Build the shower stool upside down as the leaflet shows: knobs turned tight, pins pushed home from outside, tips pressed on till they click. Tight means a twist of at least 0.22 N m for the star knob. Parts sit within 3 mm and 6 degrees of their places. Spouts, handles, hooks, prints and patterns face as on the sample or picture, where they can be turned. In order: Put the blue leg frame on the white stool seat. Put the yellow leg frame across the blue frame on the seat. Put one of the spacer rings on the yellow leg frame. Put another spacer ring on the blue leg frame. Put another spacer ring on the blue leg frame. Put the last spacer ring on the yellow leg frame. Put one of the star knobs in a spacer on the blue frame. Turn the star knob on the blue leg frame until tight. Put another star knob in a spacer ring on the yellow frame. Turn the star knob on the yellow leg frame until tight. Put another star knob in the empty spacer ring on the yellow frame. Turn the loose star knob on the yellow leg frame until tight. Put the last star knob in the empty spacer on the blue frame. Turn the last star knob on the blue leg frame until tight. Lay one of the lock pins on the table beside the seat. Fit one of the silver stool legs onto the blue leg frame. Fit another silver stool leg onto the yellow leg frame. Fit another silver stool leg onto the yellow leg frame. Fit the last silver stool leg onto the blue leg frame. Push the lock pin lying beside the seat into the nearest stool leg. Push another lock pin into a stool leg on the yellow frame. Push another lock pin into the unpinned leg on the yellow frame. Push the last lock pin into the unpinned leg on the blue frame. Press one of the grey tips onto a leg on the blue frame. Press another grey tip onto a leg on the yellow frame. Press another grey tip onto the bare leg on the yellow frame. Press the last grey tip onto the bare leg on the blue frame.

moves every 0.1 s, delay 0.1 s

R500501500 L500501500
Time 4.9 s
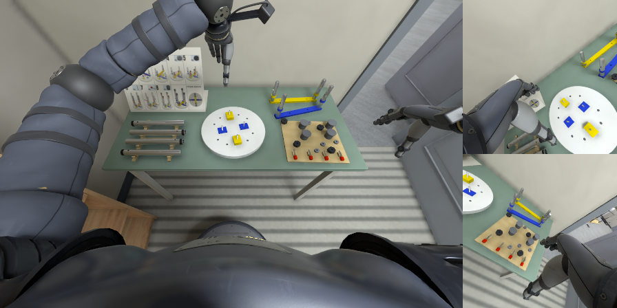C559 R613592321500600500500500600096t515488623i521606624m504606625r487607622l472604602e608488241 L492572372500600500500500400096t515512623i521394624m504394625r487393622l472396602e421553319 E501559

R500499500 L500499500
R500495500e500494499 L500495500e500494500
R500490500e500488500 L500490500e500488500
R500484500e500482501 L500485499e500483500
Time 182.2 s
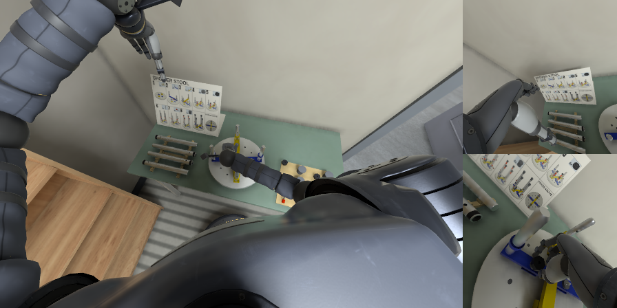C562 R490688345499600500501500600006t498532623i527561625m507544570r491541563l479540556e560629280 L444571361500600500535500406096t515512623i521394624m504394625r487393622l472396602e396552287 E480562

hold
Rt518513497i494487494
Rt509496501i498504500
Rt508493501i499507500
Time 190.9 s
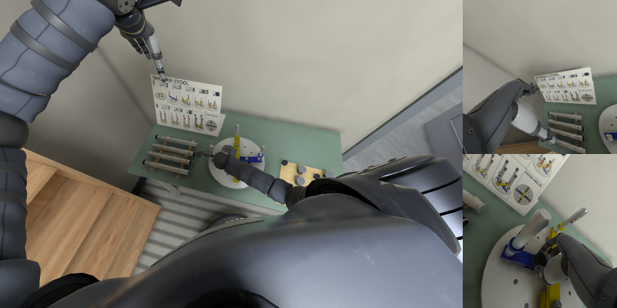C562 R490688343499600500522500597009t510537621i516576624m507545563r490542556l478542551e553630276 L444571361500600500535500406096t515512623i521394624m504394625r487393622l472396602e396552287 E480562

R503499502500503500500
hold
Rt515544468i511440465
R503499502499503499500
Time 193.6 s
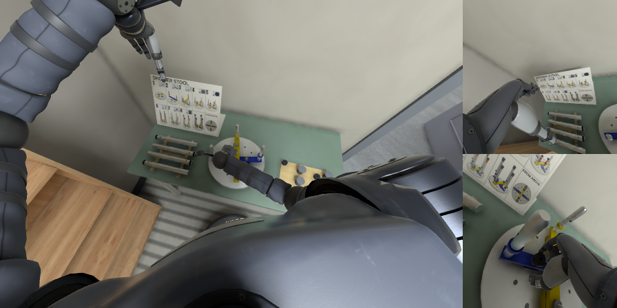C562 R489688343500600500525500597031t515515624i515579625m506543574r490540566l479539559e552630276 L443571361500600500535500406096t515512623i521394624m504394625r487393622l472396602e396552287 E480562

Ri499500500
hold
Ri499499500
Ri500499500
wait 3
R500501500500497500500
R500501499500495500500
R500501499500494500500
R499501500500494500500
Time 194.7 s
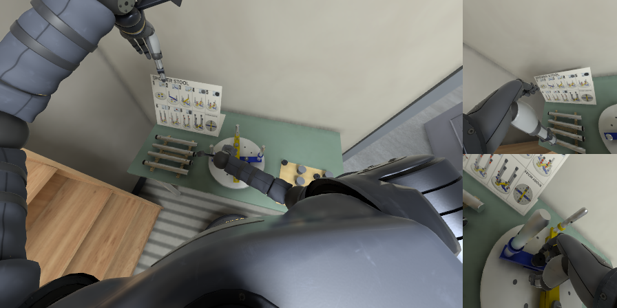C562 R489688343500600500521500598031t515515624i515579625m506543574r490540566l479539559e553630276 L443571361500600500535500406096t515512623i521394624m504394625r487393622l472396602e396552287 E480562

R500501500500494500500
R500500500500494500500
R500501500500494500500
R500501500500494500500
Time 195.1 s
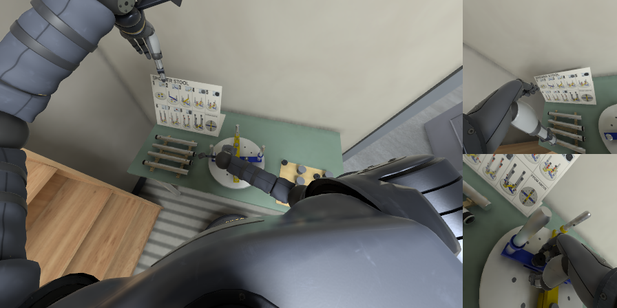C562 R489688343500600500511500599031t515515624i515579625m506543574r490540566l479539559e556630277 L443571361500600500535500406096t515512623i521394624m504394625r487393622l472396602e396552287 E480562

R500501500500494501500
R500501500500495501500
R500501499500495500500
R500501500500494500500
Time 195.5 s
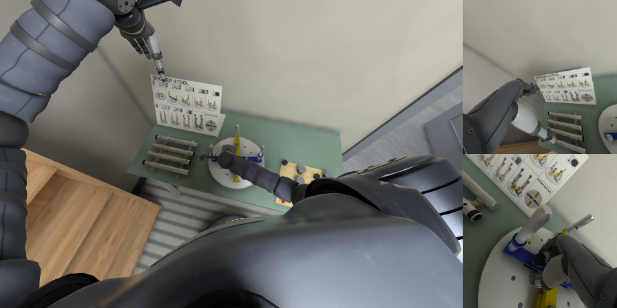C562 R489688343499600500503500600031t515515624i515579625m506543574r490540566l479539559e559629278 L443571361500600500535500406096t515512623i521394624m504394625r487393622l472396602e396552287 E480562

R500501500
hold
hold
hold
R502488500t500504500i500496500
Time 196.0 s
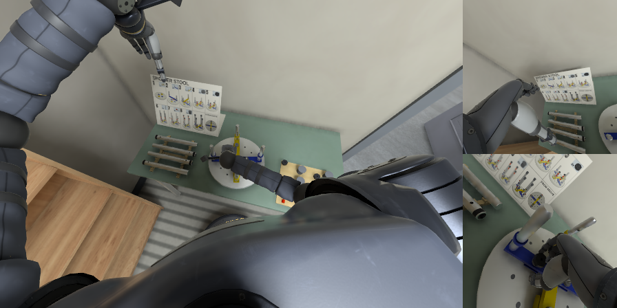C562 R489688343499600500499500600031t515515624i515579625m506543574r490540566l479539559e560629278 L443571361500600500535500406096t515512623i521394624m504394625r487393622l472396602e396552287 E480562

R505473500t501517497i502483497m500500498r500500498l500500499
R513462500501500500500t501506499i501493499m500501500r500500499l500500501e518496504
R522458500501499499500t500498500i500502500m500500501r501500500e526493505
R531458500r500500501e532491503
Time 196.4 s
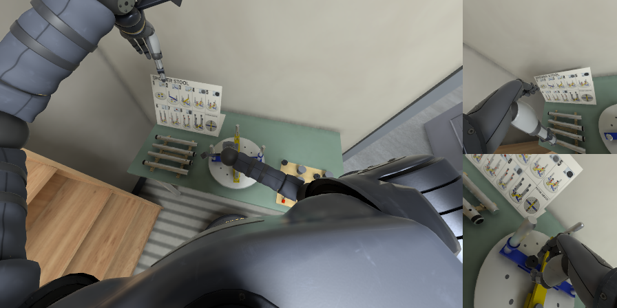C562 R492678343499600500499500600015t516526623i516567624m506543573r490540565l479539559e564628279 L444571361500600500535500406096t515512623i521394624m504394625r487393622l472396602e396552287 E480562

R536461500501499500500e536489501
R540465500501498500500t500498501
R542467500501498499500
R545471501501499499500
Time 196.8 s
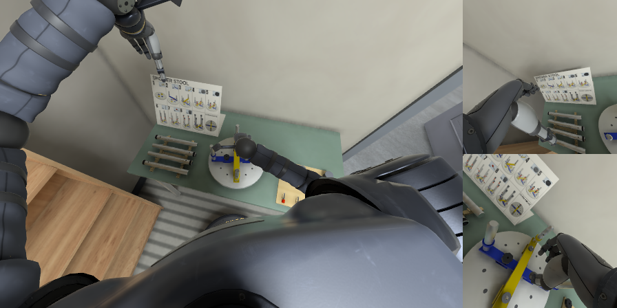C562 R509659343499600502496498600026t515518624i515575625m506543574r490540566l479539560e583621280 L443571361500600500535500406096t515512623i521394624m504394625r487393622l472396602e396552287 E480562

R548478500501499500500
R551488500501499500500e550467491
R552498500
R551510500500499500500
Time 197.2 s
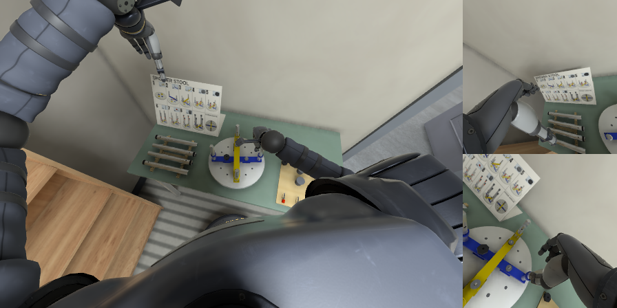C562 R530651344500600504495496600026t515518625i515575625m506543574r490540566l479539560e604608276 L443571361500600500535500406096t515512623i521394624m504394625r487393622l472396602e396552287 E480562

R549520500499499500500
R546529500
R543534500499500499500
R539538500
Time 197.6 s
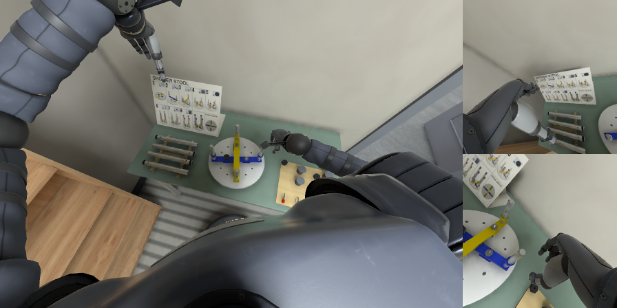C562 R550660344500600503494497600026t515518625i515575625m506543574r490540566l479539560e616596269 L443571361500600500535500406096t515512623i521394624m504394625r487393622l472396602e396552287 E480562

R537540500499501500500e507492491
R535541499499501500500e503497493
R533540499e500501495
R526533499499500500500e498503496
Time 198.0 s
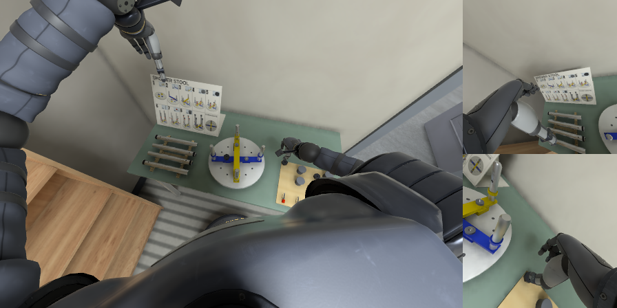C562 R564674344500600501494499600026t515518625i515575625m506543574r490540566l479539560e618594266 L443571361500600500535500406096t515512623i521394624m504394625r487393622l472396602e396552287 E480562

R517523500e497504498
R508512500e498502499
hold
hold
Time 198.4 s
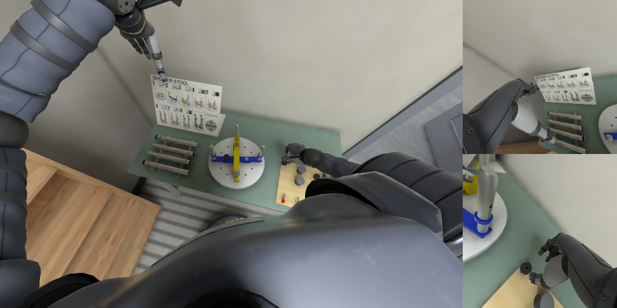C562 R572685344500600500494500600026t515518625i515575625m506543574r490540566l479539560e617595265 L443571361500600500535500406096t515512623i521394624m504394625r487393622l472396602e396552287 E480562

hold
hold
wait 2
R500512499
R500523499499501500500
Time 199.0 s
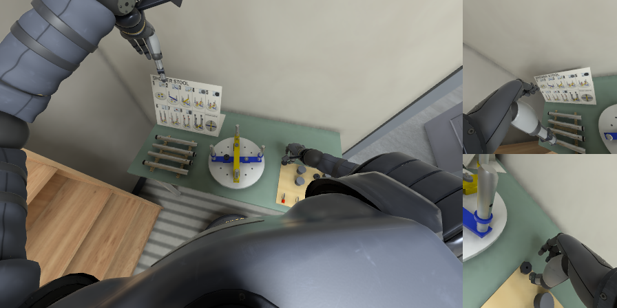C562 R572685344500600501494499600026t515518625i515575625m506543574r490540566l479539560e616596265 L443571361500600500535500406096t515512623i521394624m504394625r487393622l472396602e396552287 E480562

R500529499
R501528500
R501525499
R500519499
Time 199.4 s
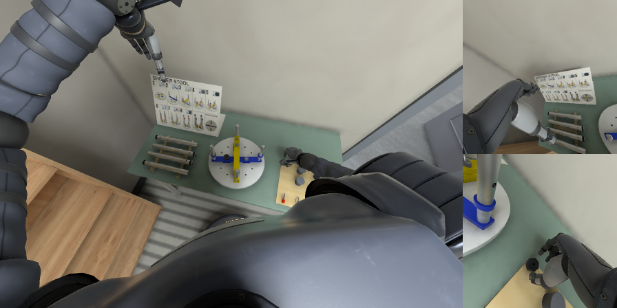C562 R573697343500600499495501600026t515518625i515575625m506543574r490540566l479539560e611604264 L443571361500600500535500406096t515512623i521394624m504394625r487393622l472396602e396552287 E480562

R499511500
hold
hold
hold
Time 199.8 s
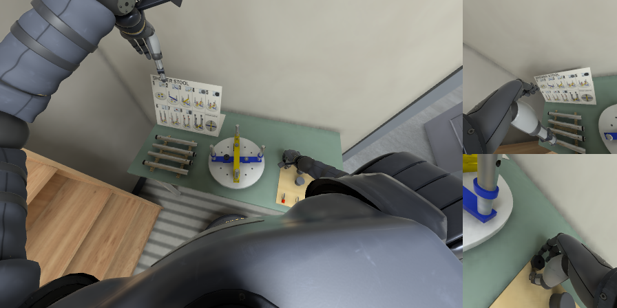C562 R572700343500600500495500600026t515518625i515575625m506543574r490540566l479539560e609606264 L443571361500600500535500406096t515512623i521394624m504394625r487393622l472396602e396552287 E480562

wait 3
Rt500506500i500496501
hold
Rt500506500i500495500
Rt500505500i500493500
Rt500505500i500493500
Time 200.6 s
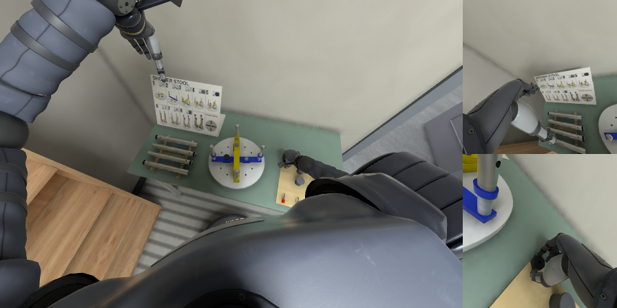C562 R572700343500600500495500600018t515524625i515571626m506543574r490540566l479539560e609606264 L443571361500600500535500406096t515512623i521394624m504394625r487393622l472396602e396552287 E480562

Rt500501500i500498500
Rt501508498i501492498m500500499r500500499l500500499
Rt501516495i502485495m500500497r500500497l500500497
Rt502521493i503480493l501500497
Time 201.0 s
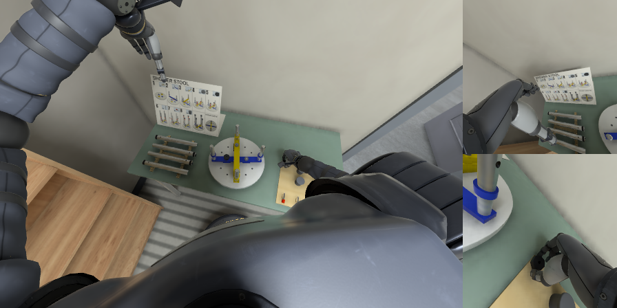C562 R572700343500600500495500600015t515525625i516568626m506543574r490540566l479539559e609606264 L443571361500600500535500406096t515512623i521394624m504394625r487393622l472396602e396552287 E480562

Ri502481494m500500497r500500497
Rt502521494i502480494m500500497r500500497l501501498
Rm500500497l501500498
Rm500500497r500500497l500500498
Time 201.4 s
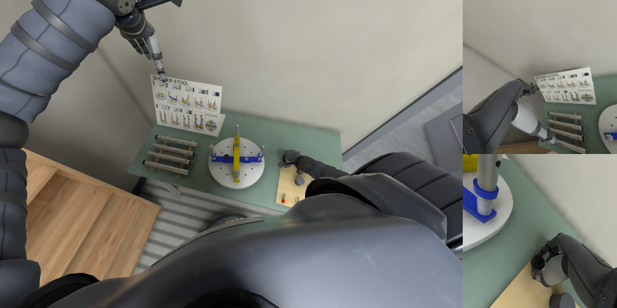C562 R572700343500600500495500600014t515526624i515567625m506543570r490540562l479540557e609606264 L443571361500600500535500406096t515512623i521394624m504394625r487393622l472396602e396552287 E480562

Rm500500497r500500497l500500498
hold
R500493500m500500497r500501497l500501498
R500480500500499499500
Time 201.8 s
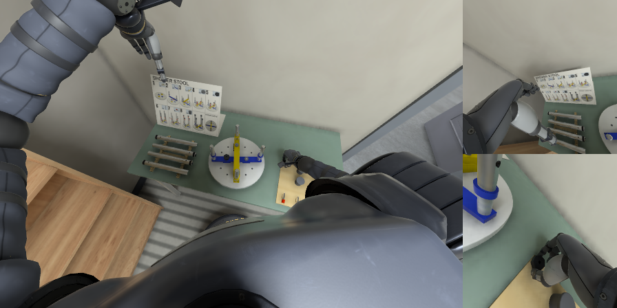C562 R572700343500600500495500600014t515527624i515568625m506543566r490540559l479540554e610605264 L443571361500600500535500406096t515512623i521394624m504394625r487393622l472396602e396552287 E480562

R497468500501497498500
R492461501501493496500m500501498r500501499l500501498
R488460503501489493500e519472515
R485464503502485491500e515475520
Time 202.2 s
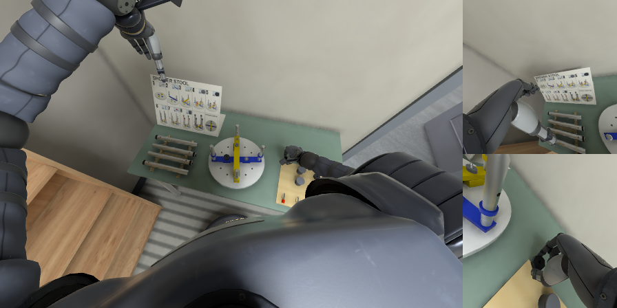C562 R570685344504600501488499599014t515527624i515568625m506544564r490541557l478541552e617595267 L443571361500600500535500406096t515512623i521394624m504394625r487393622l472396602e396552287 E480562

R483469503502484490500m500501499r499501499e511479519
R483471504502484490500e507481519
R482471504502483490500e505482520
R482472503502483490500e504484519
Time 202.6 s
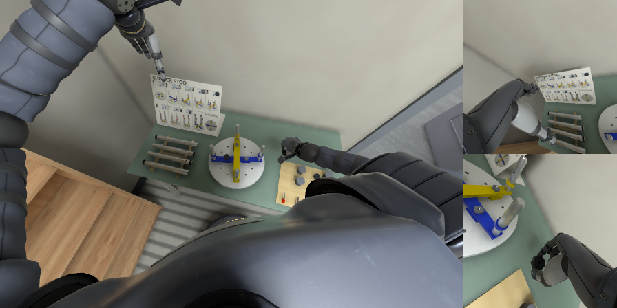C562 R564671346518598507465499594015t515527624i515568625m506545562r490542556l478542551e620587275 L444571361500600500535500406096t515512623i521394624m504394625r487393622l472396602e396552287 E480562

R481473503502483490500e502487519
R480474503502483491500e500489518
R478476502501483491500e498492518
R476478501500483492500e496496517
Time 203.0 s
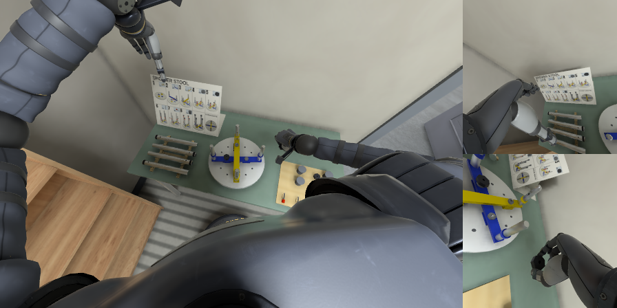C562 R557660347528595515445503584015t515527624i515568625m506545562r490542556l478542551e621583281 L443571361500600500535500406096t515512623i521394624m504394625r487393622l472396602e396552287 E480562

R473480501499482493500
R472483500498482493500
R470485500496482494500
R467488499495482495500
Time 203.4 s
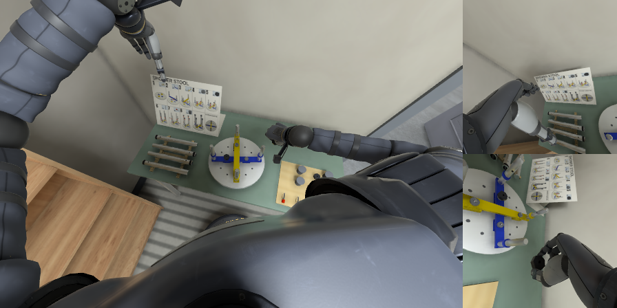C562 R546651348534591523426511567015t515527624i515568625m506545562r490542556l478542551e618584288 L443571361500600500535500406096t515512623i521394624m504394625r487393622l472396602e396552287 E480562

R465491499495482495500
R465493497494482496500
R466496496493482497500
R467500493493482499500
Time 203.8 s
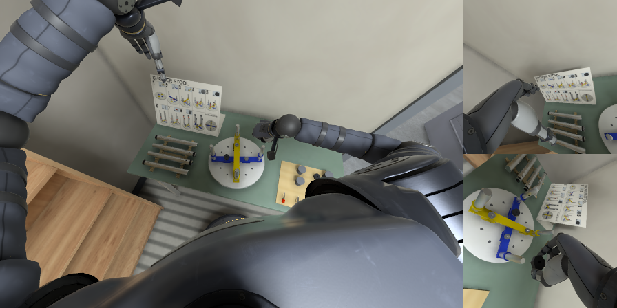C562 R530646347534591525411522540015t515527624i515568625m506545562r490542556l478542551e608592298 L443571361500600500535500406096t515512623i521394624m504394625r487393622l472396602e396552287 E480562

R469503490492482501500
R471507488491483502500
R474510486491484504500
R478514484491485506500
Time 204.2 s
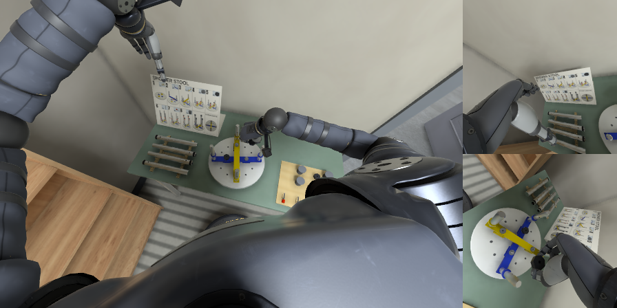C562 R517648342527594522404525513015t515527624i515568625m506545562r490542556l478542551e600597303 L443571361500600500535500406096t515512623i521394624m504394625r487393622l472396602e396552287 E480562

R482518481490485508500
R484521479489486510500
R486526478489487510500
R487531478490487510500
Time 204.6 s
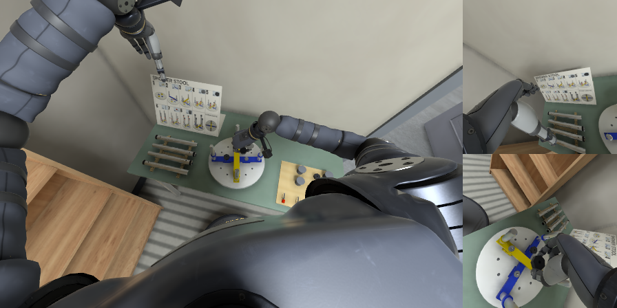C562 R508656333512599512401513489015t515527624i515568625m506545562r489542556l478542551e598600302 L443571361500600500535500406096t515512623i521394624m504394625r487393622l472396602e396552287 E480562

R488536482491489509500
R491540487493493506500
R495539493496496503500
R499533497
